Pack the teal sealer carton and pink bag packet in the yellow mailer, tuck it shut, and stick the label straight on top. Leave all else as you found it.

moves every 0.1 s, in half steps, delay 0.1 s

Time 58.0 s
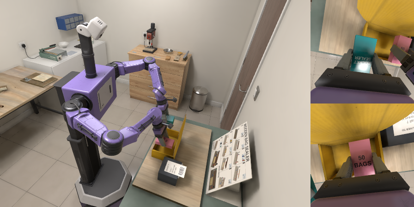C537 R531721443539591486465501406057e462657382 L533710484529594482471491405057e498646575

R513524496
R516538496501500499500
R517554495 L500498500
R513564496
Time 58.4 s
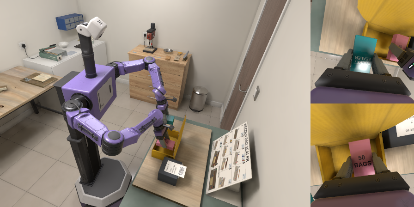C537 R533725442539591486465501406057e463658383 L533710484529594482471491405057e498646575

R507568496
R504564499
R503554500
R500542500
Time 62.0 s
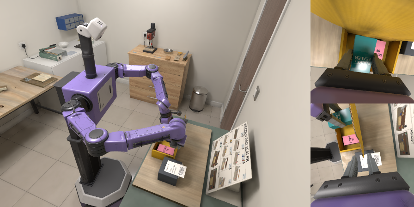C537 R540690410512593536594501465030e451644371 L539719462528594480465491407057e504652553

R500500500500500500497
hold
hold
hold
hold
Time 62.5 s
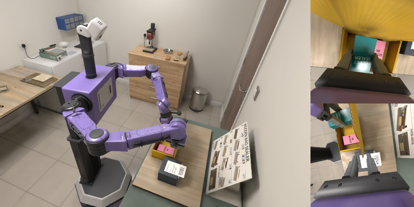C537 R540690410512593536594501465027e452644371 L539719462528594480465491407057e504652553

L504504499
L509512497
L514528495
L517540495
L517556495
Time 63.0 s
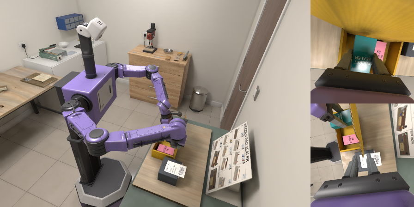C537 R540690410512593536594501465027e452644371 L541722462528594480465491407057e504653552

L514566495
L510570496
L504568499
L503556500
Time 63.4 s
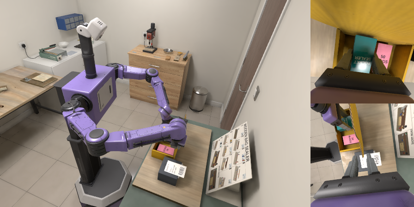C537 R540690410512593536594501465027e452644371 L543733461528594480465491407057e504659549

L500544500
L500528500
L499518501500500500510
L499510501
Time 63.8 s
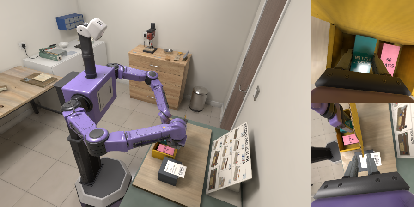C537 R540690410512593536594501465027e452644371 L543740461528594480465491407057e504663548

hold
hold
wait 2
L500488500
L499476501
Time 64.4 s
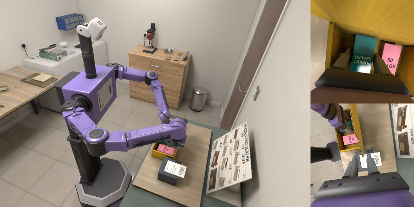C537 R540690410512593536594501465027e452644371 L543741461528594480465491407067e503664548

L496452501
L491430506500504500496
L487408513500514500500
L484396521501526499492
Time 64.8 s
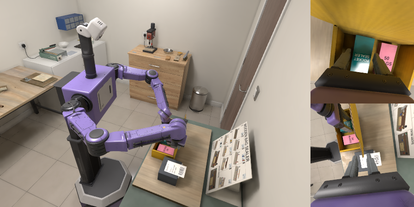C537 R540690410512593536594501465027e452644371 L543735461528594480465491407063e504660549

L487394532500544497500
L490398541500558497491
L501404547499572496500
L512408547500578494491
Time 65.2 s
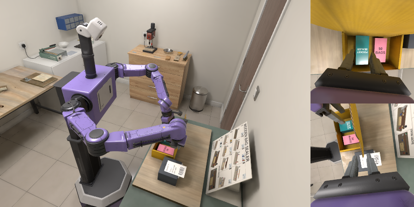C537 R540690410512592536594501465027e452644371 L541718465525594475447492416046e503651558

L523414544500582494500
L531418540500580494494
L538426539500578497500
L545432535499578496497
